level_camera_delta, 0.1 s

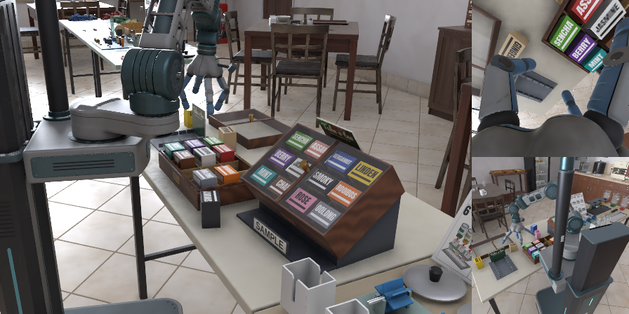R -103 421 1509, -10 100 -2, -96 -10 -25, 78, tips 0 -48 158, 124 0 138, 0 48 157, -124 0 138. Base. Camera 594, 0 37 93, 100 -1 0

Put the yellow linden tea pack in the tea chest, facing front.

R491510560502496498501t500500500i500500500m500500500r500500500 B500500500
